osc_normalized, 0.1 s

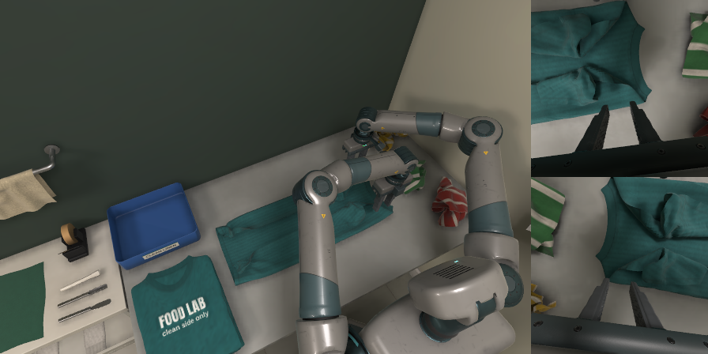R 673 -281 82, 0 0 -100, 0 100 0, 42. L 467 -265 86, 0 1 -100, 0 -100 -1, 42. Base. Camera 48 370 1119, 56 -23 -79, -42 -91 -4

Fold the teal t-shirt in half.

[0.003, 0.001, -0.068, 0.000, 0.000, 0.000, 0.35, -0.001, -0.037, -0.076, 0.000, 0.000, 0.000, 0.34, 0.000, 0.000, 0.000]
